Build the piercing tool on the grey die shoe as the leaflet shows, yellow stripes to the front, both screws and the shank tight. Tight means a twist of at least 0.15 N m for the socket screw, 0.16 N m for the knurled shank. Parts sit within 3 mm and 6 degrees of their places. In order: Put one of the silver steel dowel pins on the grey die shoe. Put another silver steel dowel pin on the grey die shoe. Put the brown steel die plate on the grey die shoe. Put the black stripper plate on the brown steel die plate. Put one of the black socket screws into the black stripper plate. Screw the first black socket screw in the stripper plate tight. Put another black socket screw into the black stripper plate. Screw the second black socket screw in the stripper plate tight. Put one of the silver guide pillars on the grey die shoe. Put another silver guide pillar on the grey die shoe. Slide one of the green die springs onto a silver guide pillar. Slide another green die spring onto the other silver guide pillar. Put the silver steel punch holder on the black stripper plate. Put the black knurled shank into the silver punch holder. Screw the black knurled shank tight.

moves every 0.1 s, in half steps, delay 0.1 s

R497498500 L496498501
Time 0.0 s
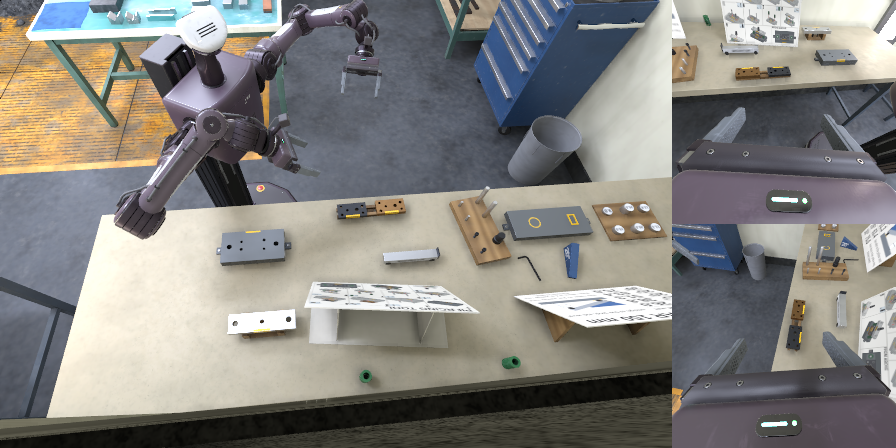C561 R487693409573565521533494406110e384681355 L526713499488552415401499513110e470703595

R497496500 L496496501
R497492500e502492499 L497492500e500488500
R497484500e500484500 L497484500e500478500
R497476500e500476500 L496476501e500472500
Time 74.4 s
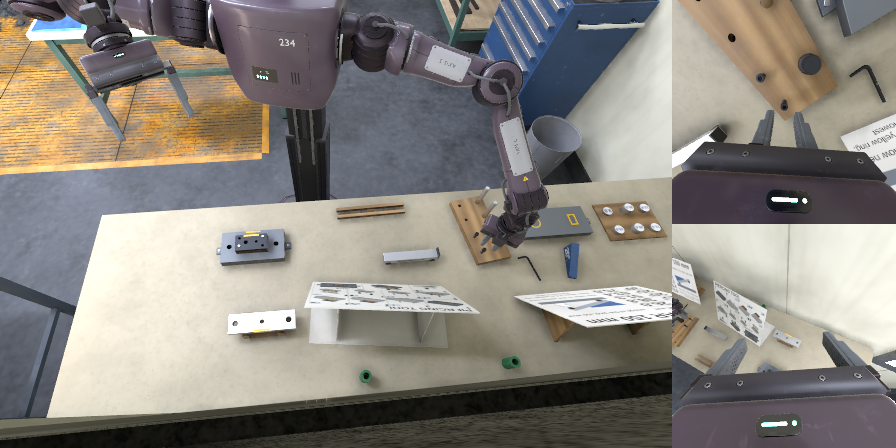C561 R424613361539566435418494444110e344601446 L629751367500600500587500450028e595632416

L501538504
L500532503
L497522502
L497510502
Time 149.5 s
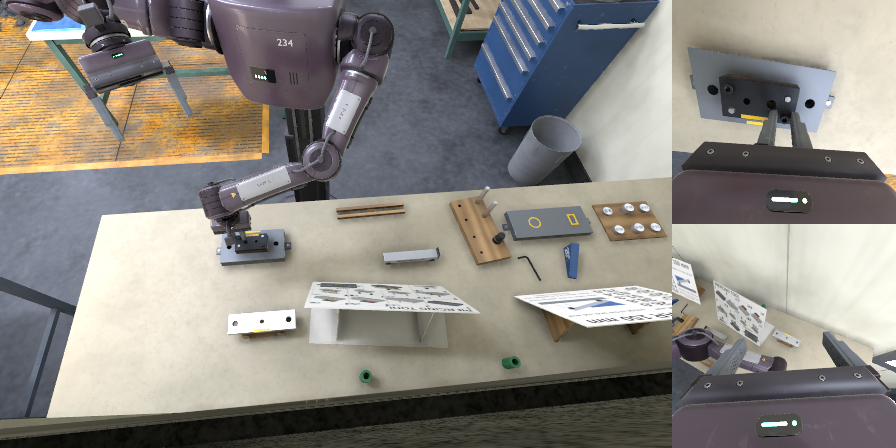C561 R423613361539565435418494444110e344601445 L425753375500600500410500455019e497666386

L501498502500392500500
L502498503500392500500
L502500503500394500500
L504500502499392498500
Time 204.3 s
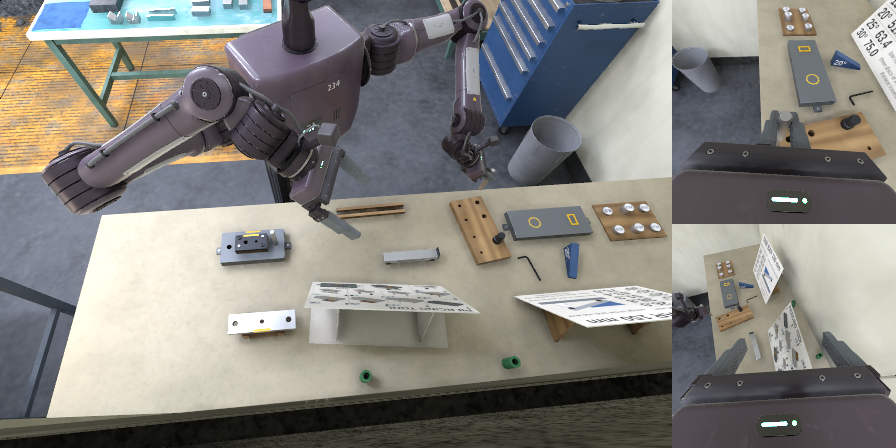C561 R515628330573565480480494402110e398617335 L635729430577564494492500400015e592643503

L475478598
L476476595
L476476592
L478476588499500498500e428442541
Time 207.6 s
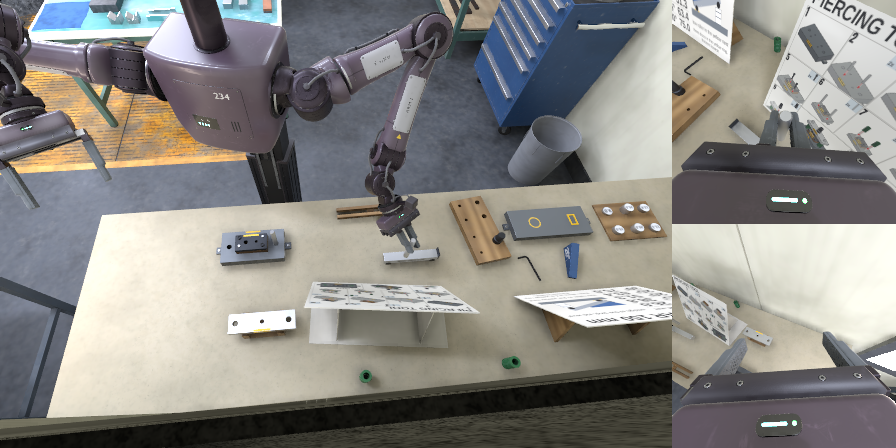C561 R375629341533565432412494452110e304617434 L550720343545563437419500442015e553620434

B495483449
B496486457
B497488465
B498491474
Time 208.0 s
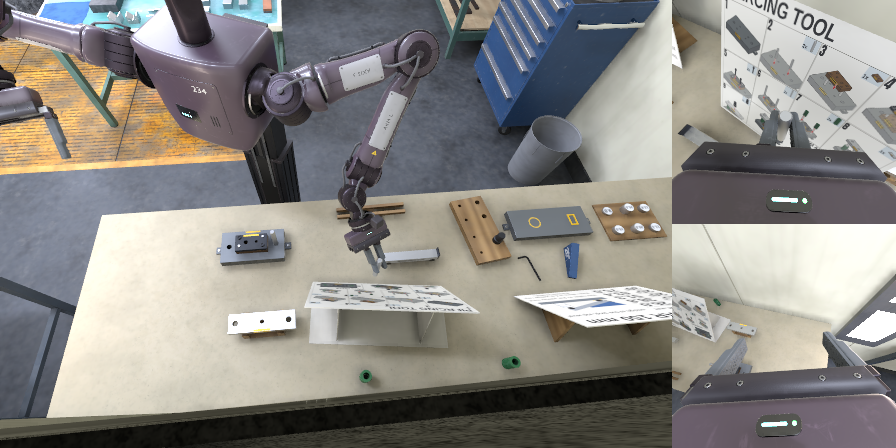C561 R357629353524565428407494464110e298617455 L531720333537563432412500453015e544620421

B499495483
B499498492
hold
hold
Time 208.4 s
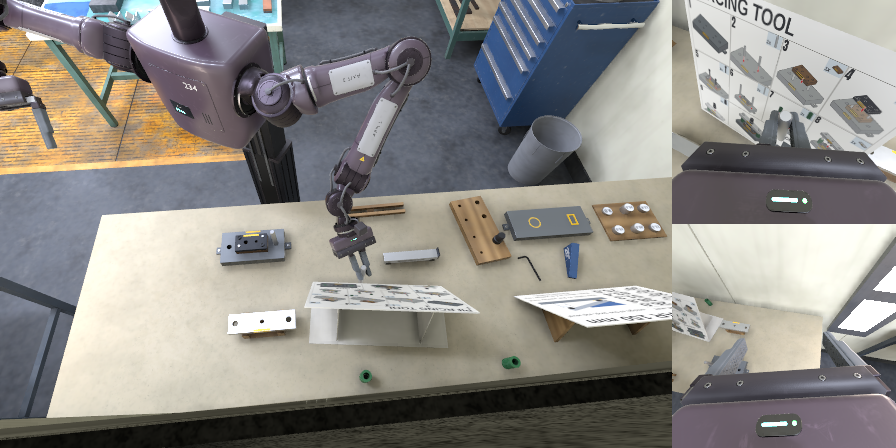C561 R351629358520565427406494468110e297617461 L524720330534563430410500457015e542620418

hold
hold
hold
B499501500
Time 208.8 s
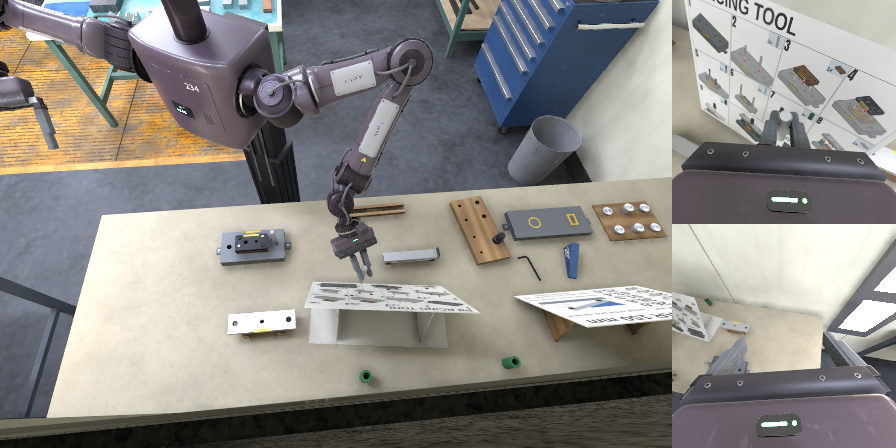C561 R352629357520566427406494468110e297617460 L525720330534563430410500457015e542620418

B496505498
B490510495
B483517493
B478523490
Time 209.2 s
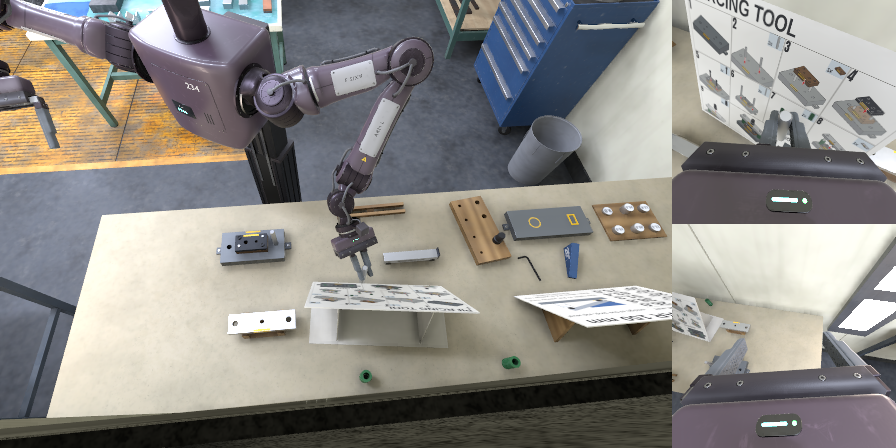C561 R354629360520566427405494469110e303617464 L528720330533563430409501458015e547620419

B473529488
B468534486
B464538484
B460542482
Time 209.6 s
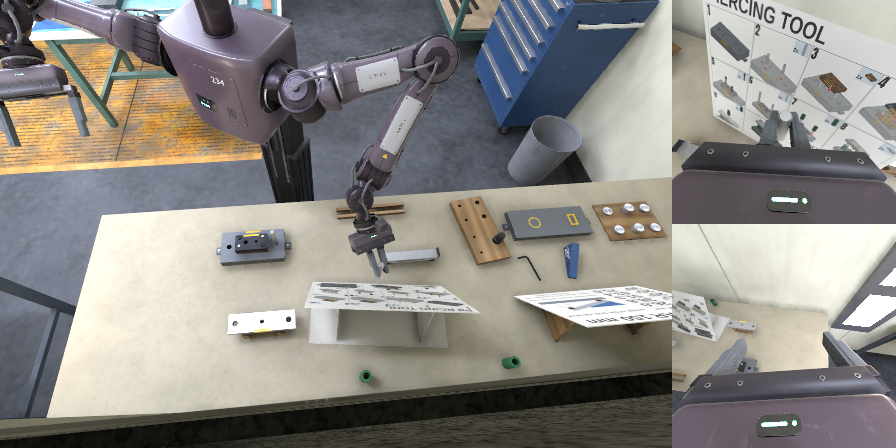C561 R371629370516565426404494473110e323617476 L543720332530563429408500462015e565620420

B457545481
B455547480
B454549479
B453550478
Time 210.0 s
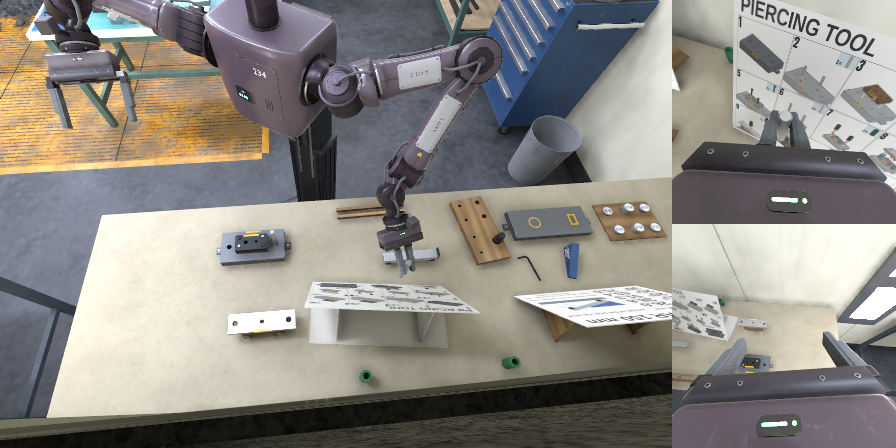C561 R390629381512565425403494478110e352617491 L560720334526563427406500467015e590620420

B453551478
B454550479
B455548480
B457545481
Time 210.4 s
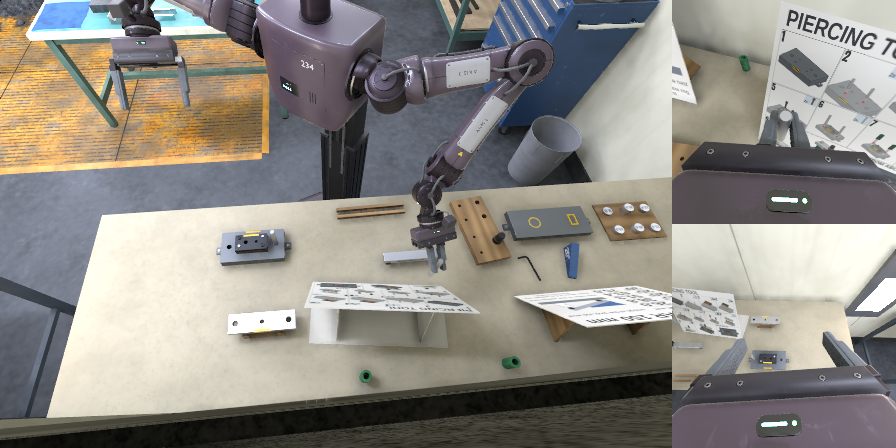C561 R419628393507566425401493485110e383617504 L584720334520564425404500474015e617620418

B460542482
B464538484
B468534485
B472529487
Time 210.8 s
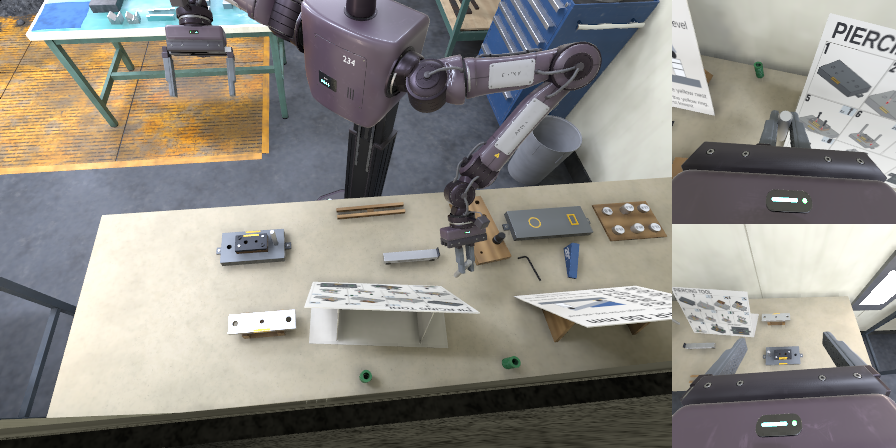C561 R436628401503565424401493490110e409617514 L599720334517563425402500478015e638620416

B477524490
B483518493
B489512495
B495505497
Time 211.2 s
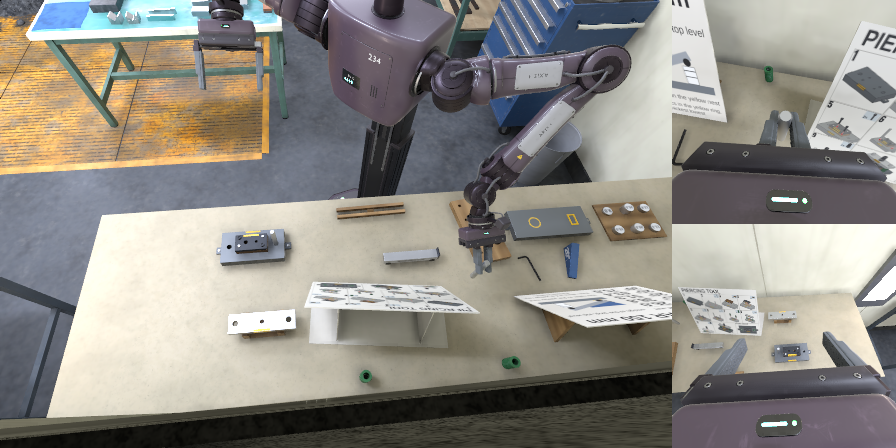C561 R448628405501565424400493493110e422617518 L608720333515563424402500481015e648620414

hold
hold
hold
hold
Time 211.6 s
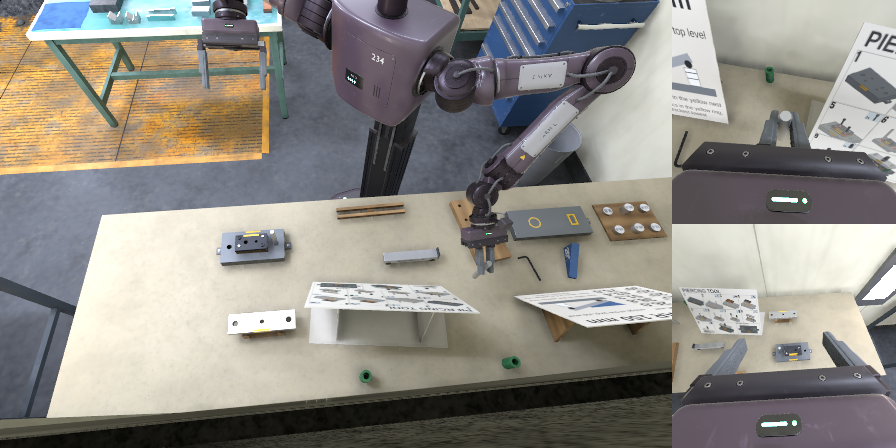C561 R447629405501566424400494493110e422617518 L608720333515563424402500481015e648620414

hold
hold
hold
hold
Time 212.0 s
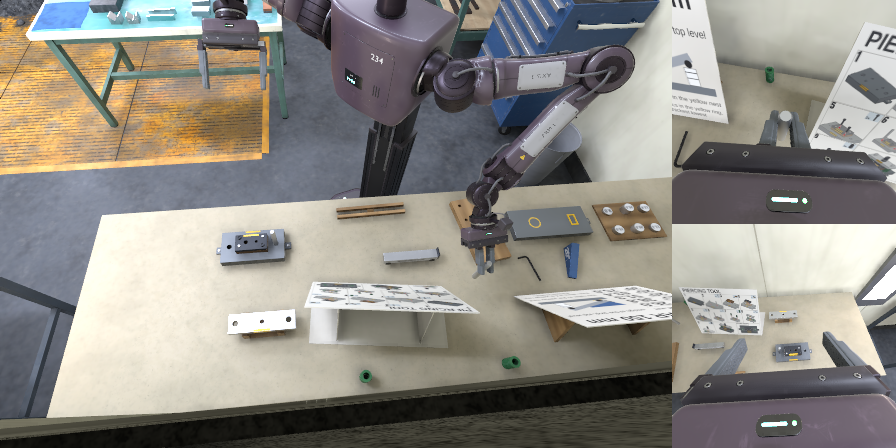C561 R448628405501565424400493493110e422617518 L609720333514563424402500481015e648620414

hold
hold
Le495490486
Le486476468
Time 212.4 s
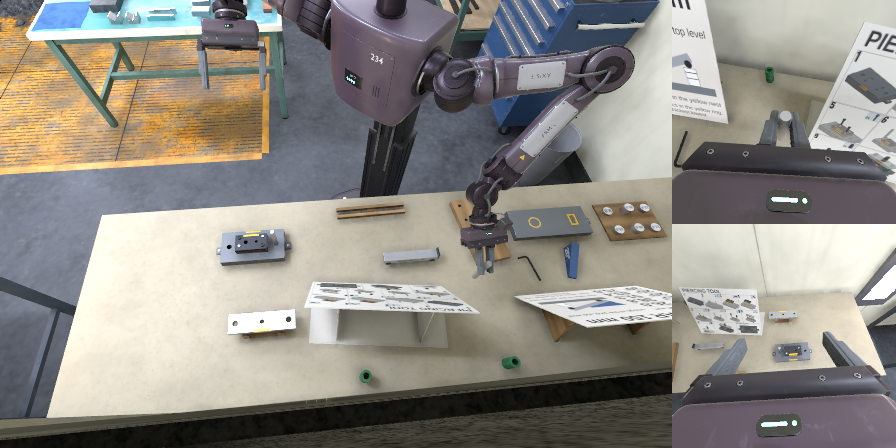C561 R448629405501566424400494493110e422617518 L608720333515563424402500481015e648619413

Le482470459
L500498503e481470457
Le479472458
Le477474459
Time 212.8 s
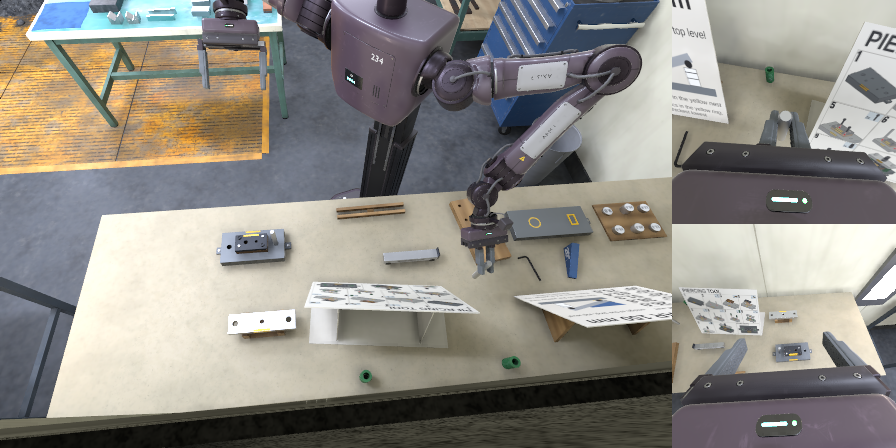C561 R448629405501566424400494493110e422617518 L608720333514564424402500481015e643612404

Le477476462
Le475478463
Le473480463
Le473480463
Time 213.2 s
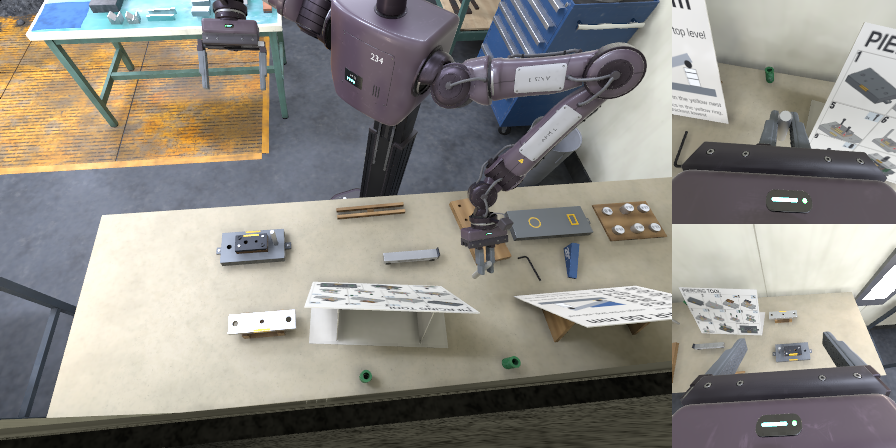C561 R448629405501565424400494493110e422617518 L608720333514564424402500481015e638607396

Le472482466
Le471484467
Le469484465
Le468486467
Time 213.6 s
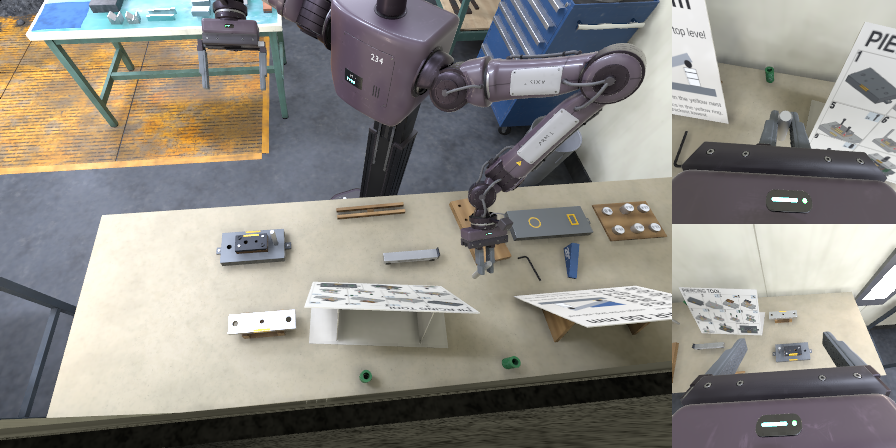C561 R448629405501566424400494493110e422617518 L608720333514564424402500481015e631603388

Le465486466
Le465488466
Le462488466
Le461490467
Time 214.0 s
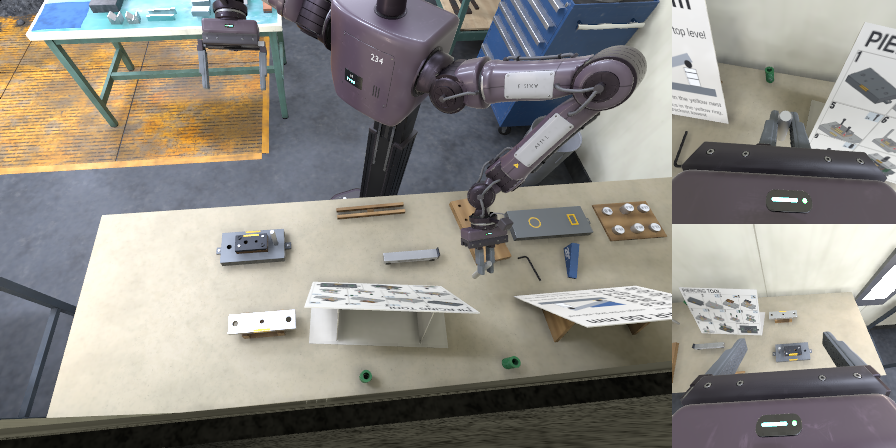C561 R448628405501565424400493493110e422617518 L608720333514564424402500481015e623600381

Le458492467
Le455492466
Le453494467
L489498506e466498478
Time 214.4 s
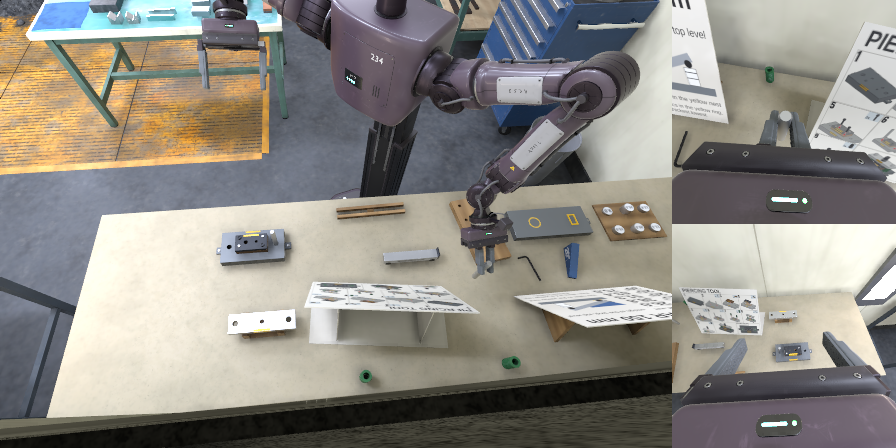C561 R448629405501566424400493493110e422617518 L608720333514564424402500481015e613599373

L472498509500502500500e488502491
L450500513500504500500e508506501
L429500518500506500500e522512506
L411500521503508500500e531520512
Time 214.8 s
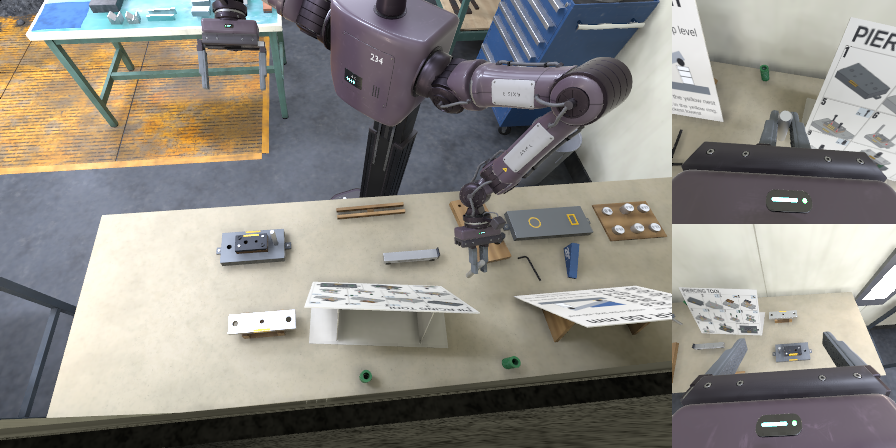C561 R448629405501566424400494493110e422617518 L600721334513564424401500483015e614600372

L397500522503514500500e550536513
L411498518503514500500e552546513
L445498513501508502500e531534505
L468498507500506500500e483506480
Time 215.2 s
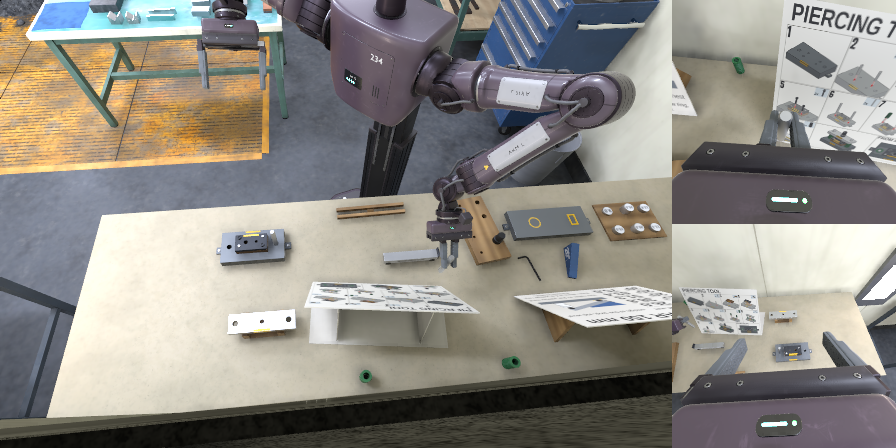C561 R448629405501565424400494493110e422617518 L580721338506565424400500492015e622608374

L470500507502506499500e445494459
L469500508502506499500e463508467
L470498507500504500500e508534487
L472496509501504502500e536552498
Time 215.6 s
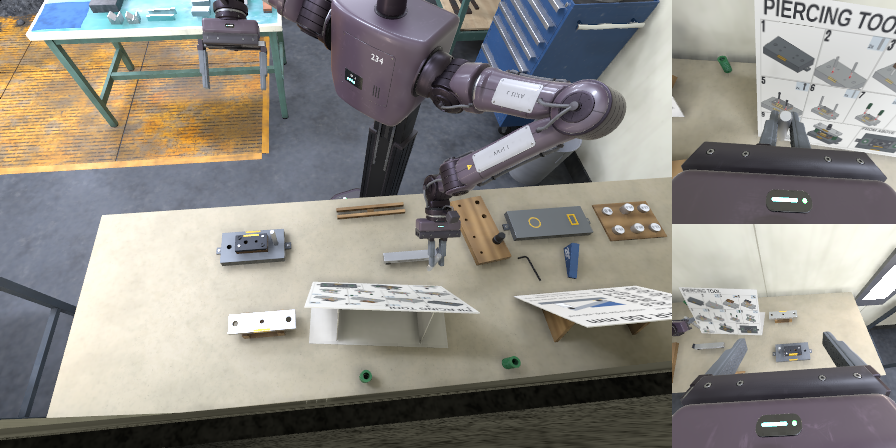C561 R447629405501566425400494493110e422617518 L573721339504566425400501496015e616609368

L470496513500506500500e551574505
L461496511500506500500e564612512
L453498510500508500500e569644519
L450498510500508500500e550668530
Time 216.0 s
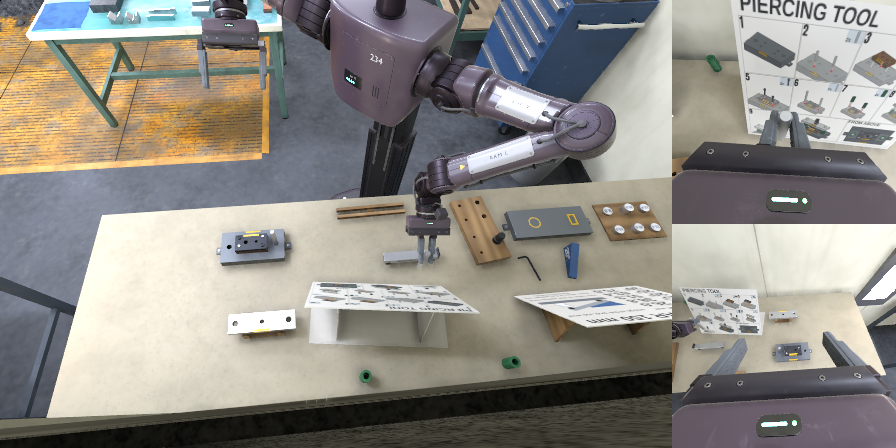C561 R448628405501565424400493493110e422617519 L563720341499566425400500501015e628631371

L446498511500508500500e527688537
L448496511500508500500e505686554
L454496512500508500500e489666566
L460498513500508500500e479630565
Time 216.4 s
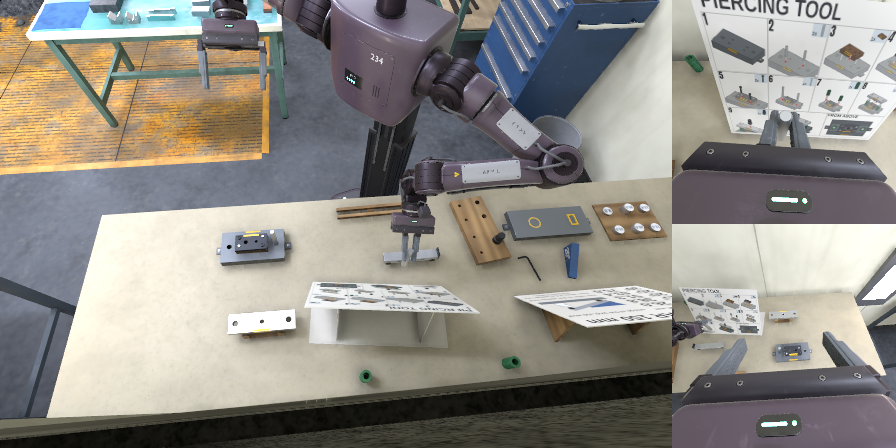C561 R448629405501566425400494493110e422617518 L552720343495567426400500507015e631669381

L458496514500508500500e477594552
L442496513500510500500e469574538
L416494518500514500500e450568520
L394492521500516500500e428570504
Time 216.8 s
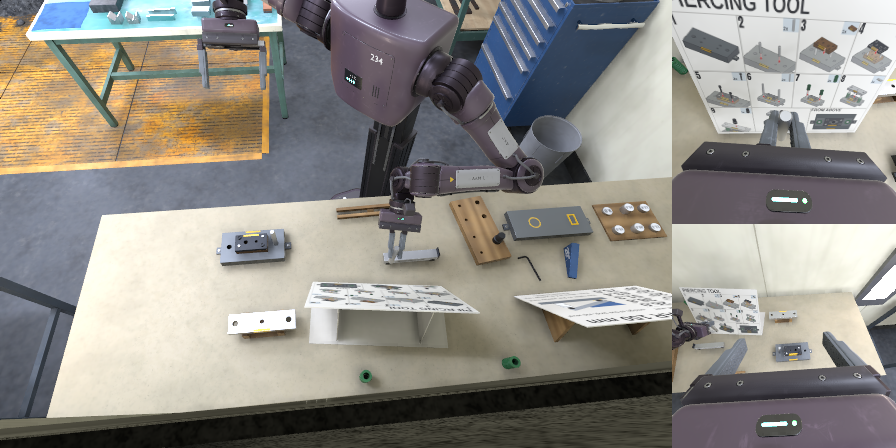C561 R448628405501565424400494493110e422617518 L542720345491567426401501513015e623689391

L385490523501518502500e414564489
L386492525500520503500e406550480
L388492523500520503500e406534470
L388492523498520501500e415514459
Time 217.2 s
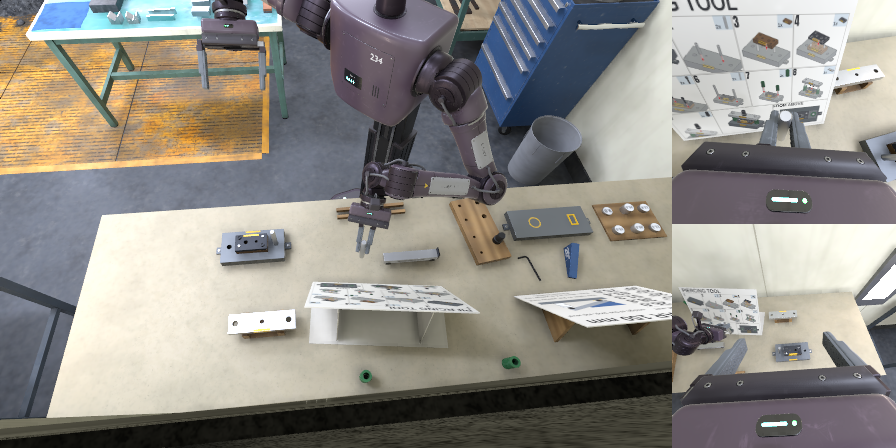C561 R447629405501566424400494493110e422617518 L517719349481567428404500526015e603701388

L391494524498520501500e415500453
L392494523500518503500e411494454
L391496521500518503500
L389498522498518501500
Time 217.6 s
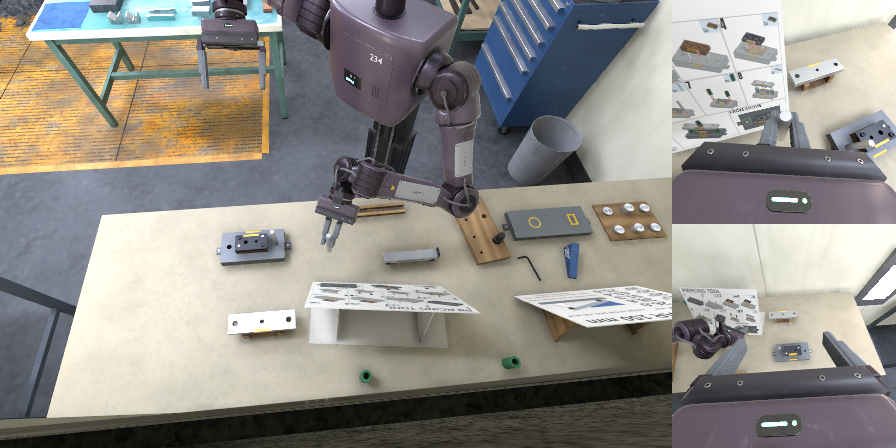C561 R448629405501565424400494493110e422617518 L492718353471566431408500539015e584700379

L391500524498518501500
L391502524500520503500
L392504523500520503500
L398510521500516503500
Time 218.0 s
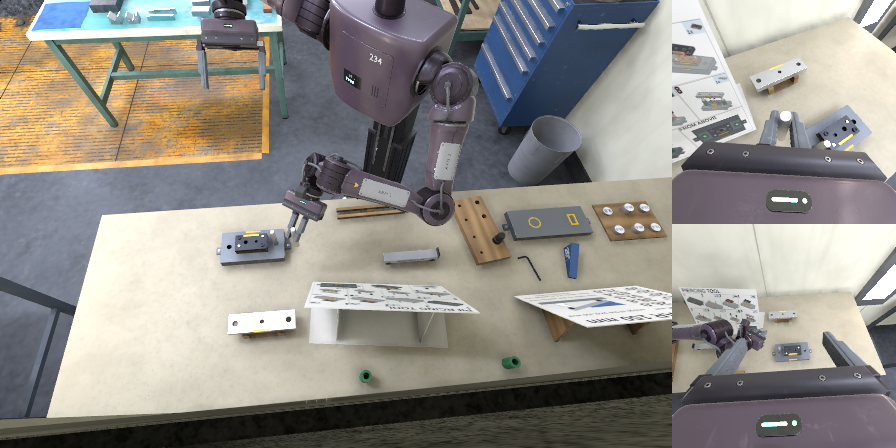C561 R447629405501565424400494493110e422617518 L464719359460565435416501553015e563688367

L400518519498516501500
L410526517498514501500
L430536512500510503500
L454540509
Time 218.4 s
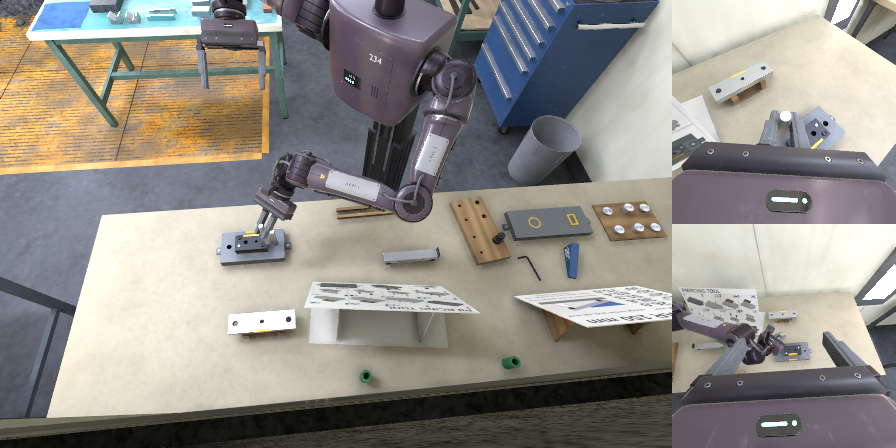C561 R447629405501565424400494493110e422617519 L445723363454564438421501561015e547674364

L480534503501502502500
L499528498
L506520498
L506510498
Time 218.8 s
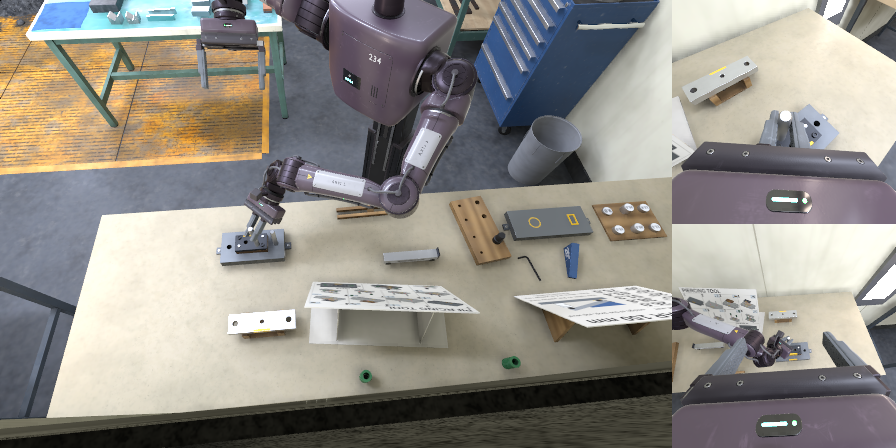C561 R447629405501565424400494493110e422617518 L440731363452564439422501562015e544672364

hold
L503500500
hold
hold
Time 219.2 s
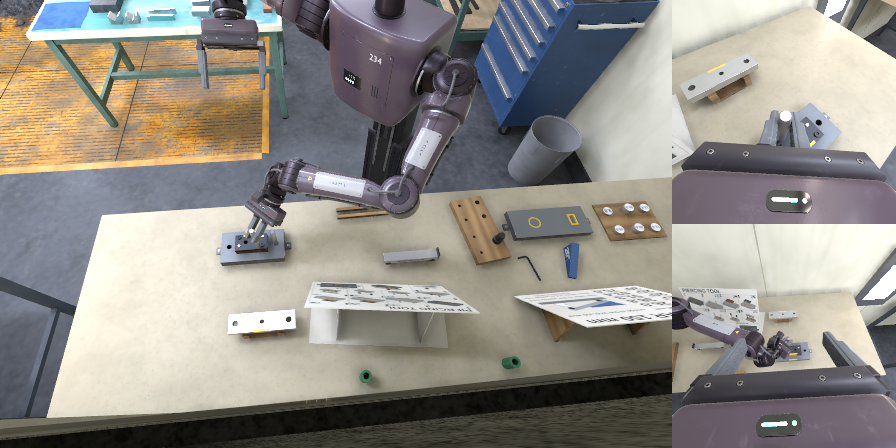C561 R447629405501565424400494493110e422617519 L440732363452564439422501562015e543672364

hold
hold
L506496498
hold
hold
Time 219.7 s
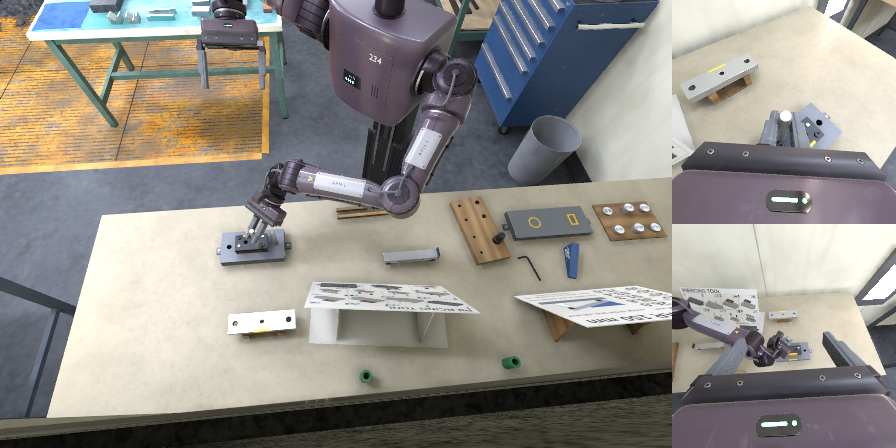C561 R447629405501565424400494493110e422617518 L440732363452564439422501562015e544672364

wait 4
L490488503
L474480505
L453476510
L435478513
